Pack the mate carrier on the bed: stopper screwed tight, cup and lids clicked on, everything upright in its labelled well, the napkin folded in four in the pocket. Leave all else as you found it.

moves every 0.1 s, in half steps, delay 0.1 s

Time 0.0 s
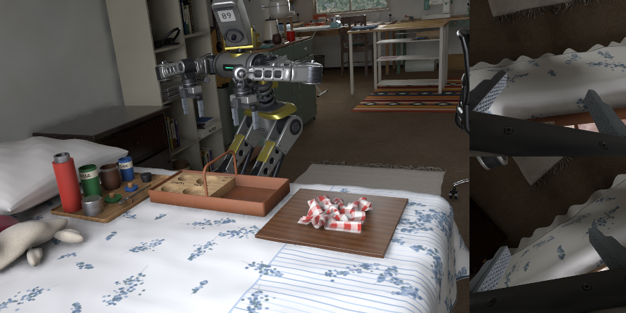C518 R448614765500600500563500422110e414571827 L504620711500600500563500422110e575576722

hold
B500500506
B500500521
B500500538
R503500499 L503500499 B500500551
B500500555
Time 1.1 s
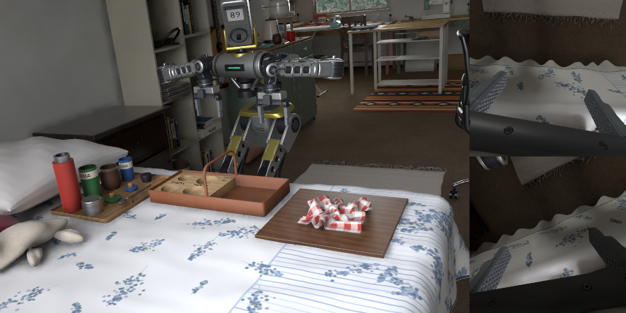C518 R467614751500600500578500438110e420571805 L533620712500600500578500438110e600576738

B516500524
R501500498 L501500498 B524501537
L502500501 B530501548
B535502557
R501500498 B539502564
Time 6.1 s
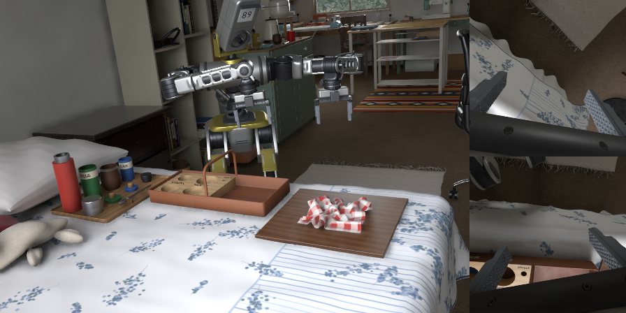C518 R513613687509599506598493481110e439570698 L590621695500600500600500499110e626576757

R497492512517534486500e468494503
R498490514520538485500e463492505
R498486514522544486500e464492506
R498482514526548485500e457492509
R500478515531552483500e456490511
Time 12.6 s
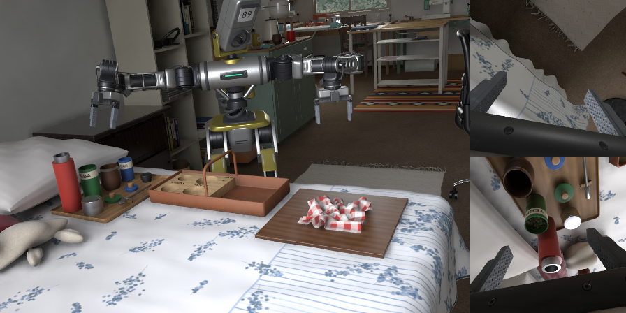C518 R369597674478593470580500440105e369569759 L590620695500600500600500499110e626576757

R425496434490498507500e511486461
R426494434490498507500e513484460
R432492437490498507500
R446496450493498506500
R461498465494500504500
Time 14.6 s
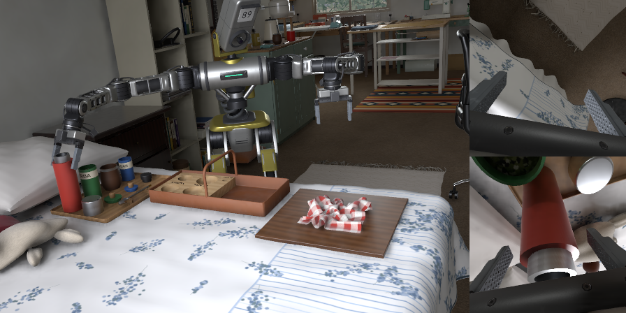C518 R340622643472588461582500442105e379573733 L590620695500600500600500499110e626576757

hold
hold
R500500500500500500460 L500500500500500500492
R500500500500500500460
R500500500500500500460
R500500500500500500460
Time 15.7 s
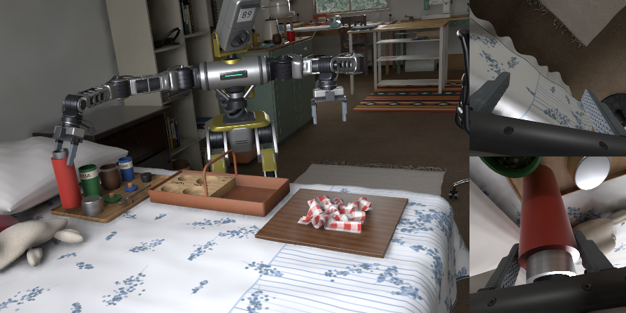C518 R340616643472588461582500443071e380570732 L584620694499600494600501496102e626576755

R564442494498484499500 L392490478471516507500
R591466492498478499500 L391490480471518507500
R605486490500472500500 L391492480471518507500
R610496490500470500500 L391490480470516508500
R611500491500472500500e498496504 L391490480472516509500e458516431
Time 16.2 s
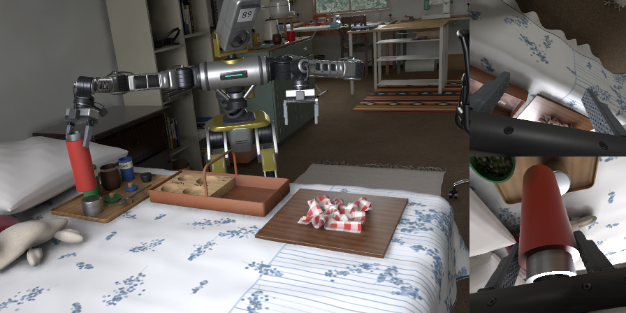C518 R360603641480588457591500458071e378566736 L554618688491594468598503480102e620580740

R611500492500472500500e502492501 L392490478473516507500e449516427
R611498491500472500500 L392492476473514507500e439522427
R611498491500472500500 L393494474473514507500e434524431
R611498491499470497500 L394494468473512507500e428522435
R609498492499470497500 L395494464474510508500
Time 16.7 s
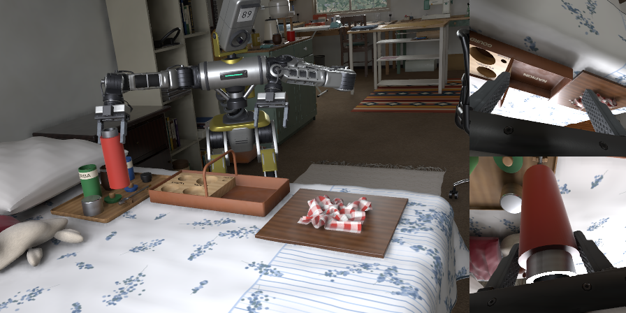C518 R391604639492588453599501484071e379565734 L524615681479582447594502465102e605586720

R609498492500472500500 L397498461476510509500
R611498492500472500500 L399500457476508509500
R611498492500472500500 L401502452478506510500
R609500492500472500500e532492462 L402504450478504510500e425518471
R610498490500472500500e538490460 L405504447478502510500e423514477
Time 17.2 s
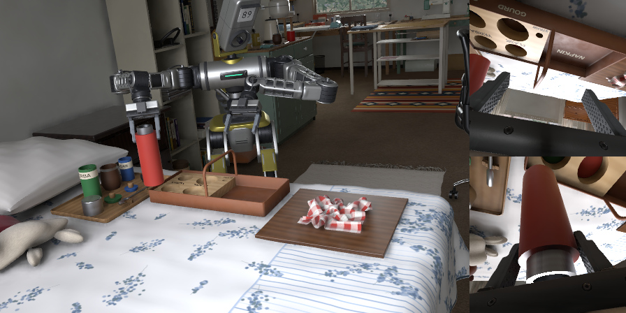C518 R421604637506588453599500511071e385565726 L495614669468566432591500458102e583593707

R607498491500472500500e540494459 L405504447480504511500e427516483
R597508493500474500500e538500464 L405506447480504511500e426518489
R581518495498480499500e533506471 L408506446481504509500e422518494
R550528496498488499500e519512482 L417510445483502508500e429514497
R522536499500494500500e508514492 L429518444486502507500e436510500
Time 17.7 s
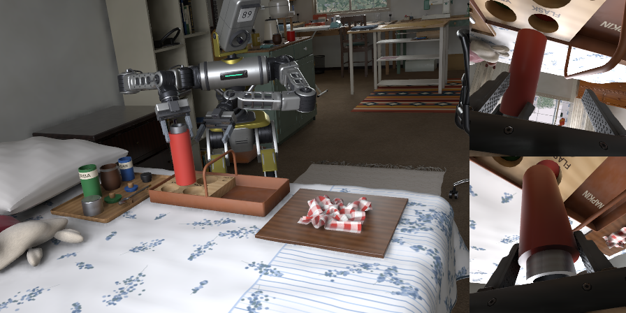C518 R449606635517588455594500535071e395564716 L468615655460548422589500454102e561597702

R504524500 L445528441
L462534437497500501500
R499498502 L471538437
L473540438
L478536446
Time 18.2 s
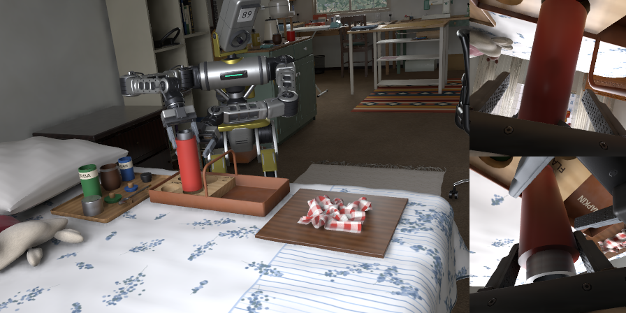C518 R452611635518588456593500538071e396566714 L452623639458541419589500454102e545599703

L485528456
L494518473
hold
hold
hold
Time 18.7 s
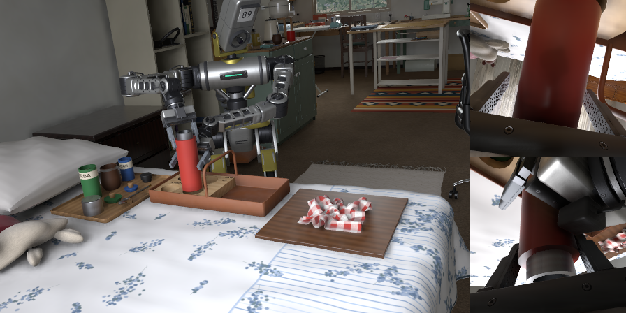C518 R452611635518588456593500538071e396566715 L448629630458541419589500454102e537600704

hold
L503500499
L503500499500500500460
L501500498500500500460
L500500500500500500460
L503500499500500500490
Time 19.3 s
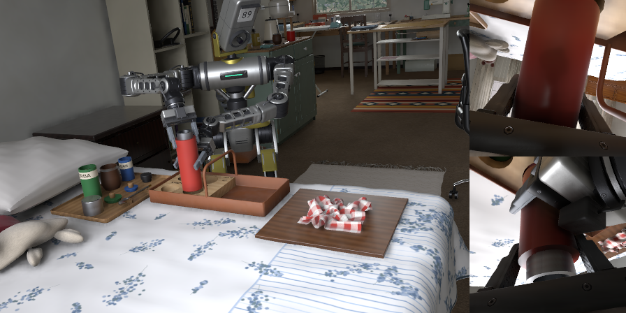C518 R452611635518588456593500538071e396566715 L448629630458541419589500454070e537600704

L501500498500500500490
L501500498500500500490
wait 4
R499498502500500500519
hold
hold
hold
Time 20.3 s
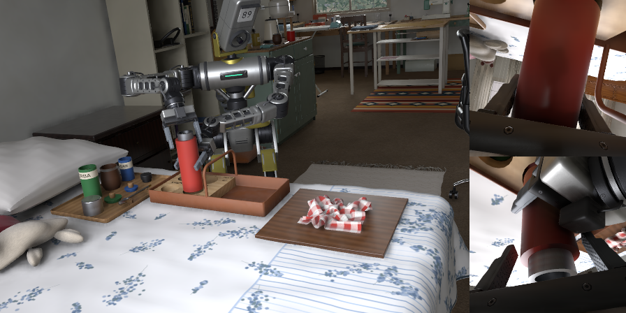C518 R452611635518588455593500538090e396566715 L449629629458541419589500454070e537600704

R498490504
R494466513
R487448529503494503500 L499496502
R474440550506484505500
R462456566512472508500
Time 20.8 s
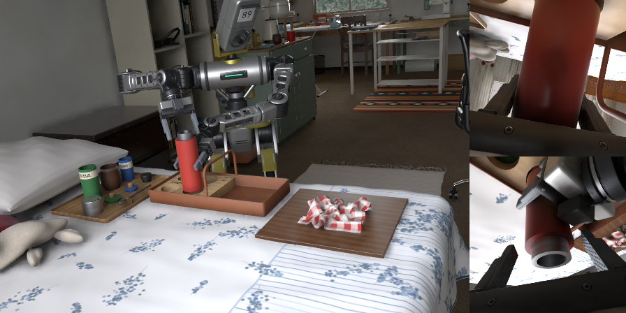C518 R449601641519589458590501543090e392563719 L449629630458541419589500454070e537600704

R450486578517460512500
R441510583519452515500
R438522584519448517500e462504546
R439530582517448516500
R439540578515450515500
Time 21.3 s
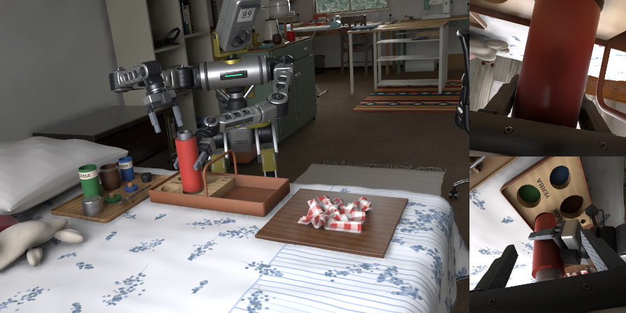C518 R435602661519596479567503574090e383563728 L449629630458541419589500454070e537600704

R438550571512452516500
R440558565509454515500
R443562560505456513500
R444566556504458511500
R446568553504458511500
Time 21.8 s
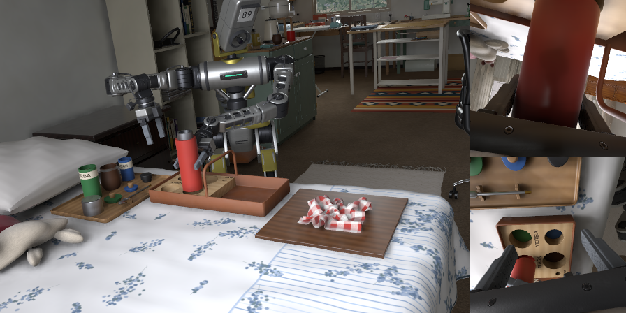C518 R418617679512599494528502596090e374569742 L449629630458541419589500454070e537600704

R446568553503458512500
R446566553501458512500
R447566551502460510500
R454558543502466510500
R466542533501474507500
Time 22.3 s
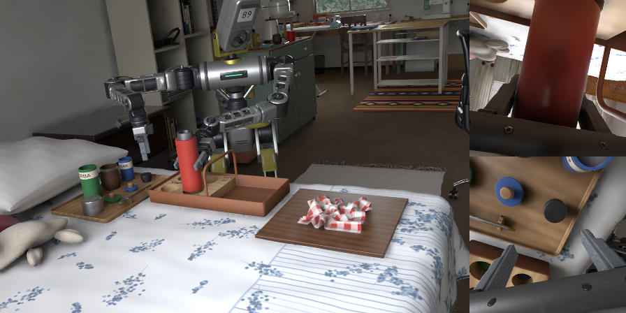C518 R402637694502600500486501599090e369574759 L449629630458541419589500454070e537600704

R478524521500484504500
R490510509
R500502500500498500500
hold
hold
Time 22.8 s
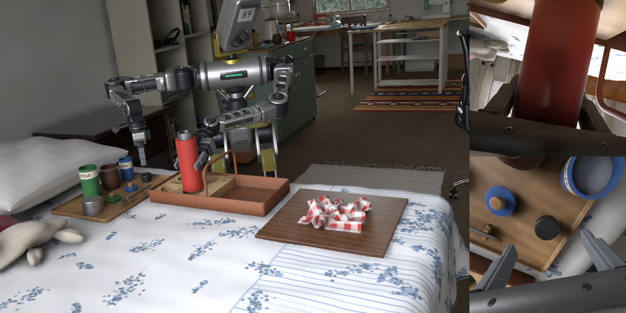C518 R399641697500600500478500598090e368575762 L449629630458541419589500454070e537600704

R500498500
hold
R500498500
R500498500
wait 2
R500522500500500500480
R501546498
R501560498
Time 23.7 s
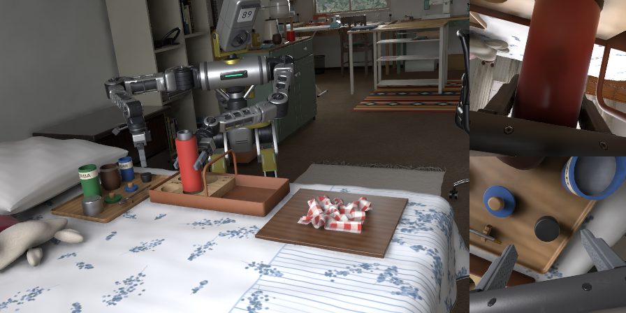C518 R399645697500600500478500598070e369575761 L449629630458541419589500454070e537600704

R501562498
R500554500
R502540501
R500520500
hold
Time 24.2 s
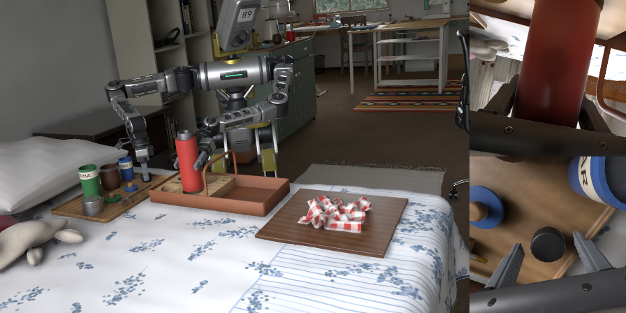C518 R399657697500600500478500598070e369577757 L449629630458541419589500454070e537600704

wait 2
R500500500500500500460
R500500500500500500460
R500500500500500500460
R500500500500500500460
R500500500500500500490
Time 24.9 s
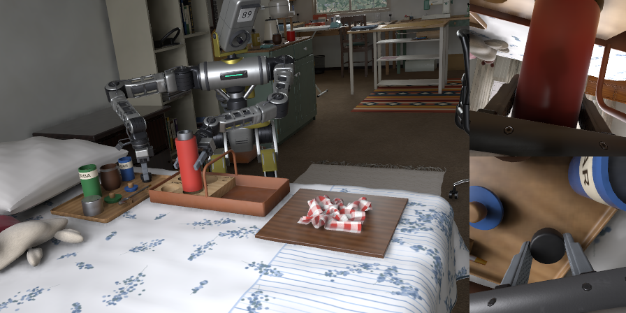C518 R399658696500600500478500598044e369578757 L449629630458541419589500454070e537600704

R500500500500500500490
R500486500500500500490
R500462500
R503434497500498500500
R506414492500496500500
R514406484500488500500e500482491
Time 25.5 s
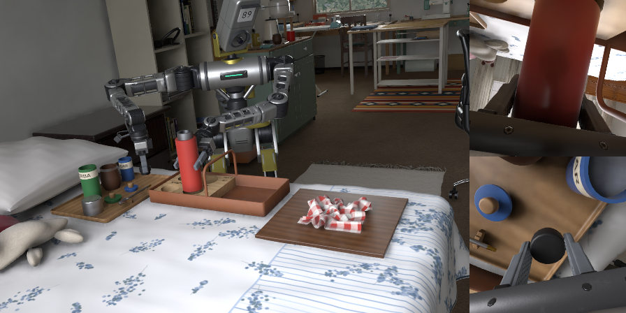C518 R400644696500600500477500597045e369576760 L449629630458541419589500454070e537600704

R522408470500480500500e507478470 Le500496500
R532416457500474500500
R538424449502468501500
R545430443502464501500
R547432440500462500500
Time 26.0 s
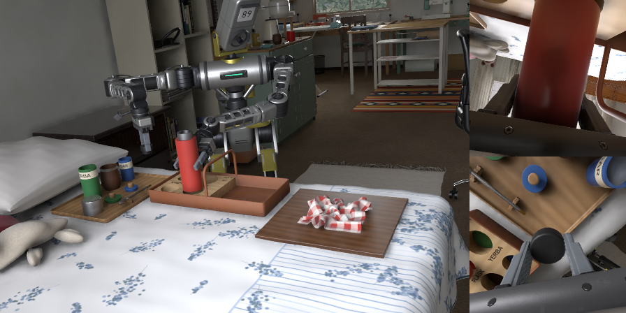C518 R409622684500600501452499588044e373570746 L449629630458541419589500454070e537600704

R545432439498462499500
R547432440498462499500e538470434
R547434440500462500500e544464436
R545434439499462502500
R547432440498462499500
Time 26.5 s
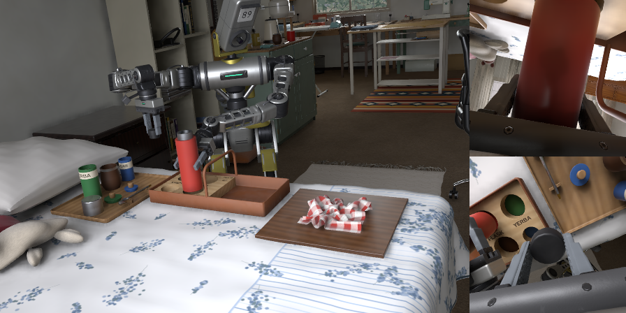C518 R422603667500600500423500564044e385562727 L449629630458541419589500454070e537600704

R547434440498460499500
R549442439500460500500
R552450438499462502500
R553464440497464501500
R553480445498468499500
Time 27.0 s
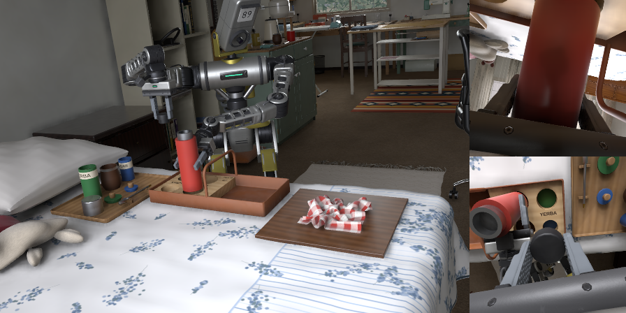C518 R436588650500600500405500531044e405554711 L449629630458541419589500454070e537600704

R552494447500470500500
R553504449500470500500
R549508454497474501500
R539508461497480501500
R527506475498486499500
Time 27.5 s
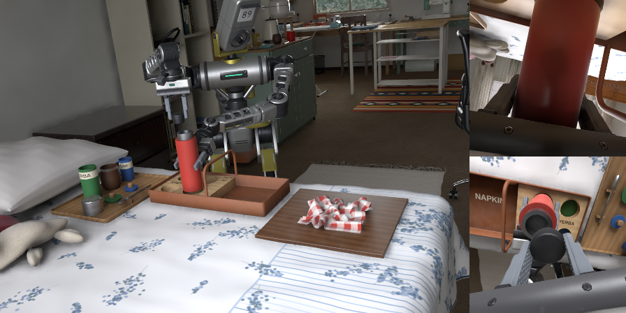C518 R450588637500600500400500506044e428553702 L449629630458541419589500454070e537600704

R511502490
R501500498500500500500
hold
hold
R500516500
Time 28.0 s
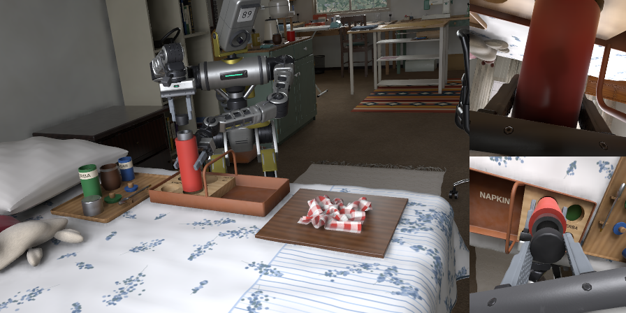C518 R452589636500600500400500504044e431554702 L449629630458541419589500454070e537600704

R500532500
R500538500
R500532500500508500500e487510501
R500518500500548500500e493502501
R500504500500590500500e497500503
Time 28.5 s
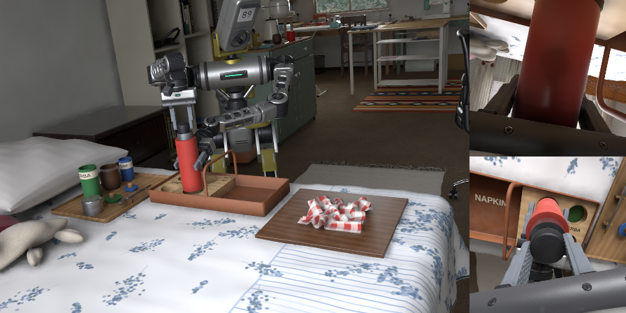C518 R452597636500600500402500519044e427557702 L449629630458541419589500454070e537600704

R500500500500608500500
R500500500499612502500
R500500500499612502500
R500500500500612500500e499496502
R500500500500614500500
